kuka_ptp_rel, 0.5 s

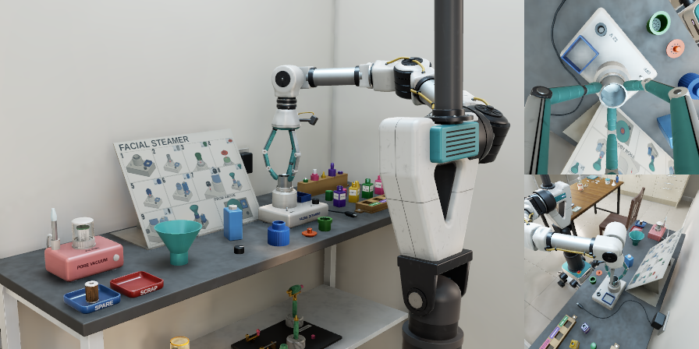R joints 114 36 -114 64 -69 86 94, 669 -222 138, -1 2 -100, -34 94 2, 36, tips 0 -23 199, 23 13 199, -21 13 199. Torso joints 302. Camera -630 1039 533, 73 -65 -21, -67 -74 0

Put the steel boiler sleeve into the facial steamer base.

PTP_REL {A1 -0.88, A2 0.13, A3 -0.08, A4 0.30, A5 -0.39, A6 -0.95, A7 0.15}
GRIP(21.4)
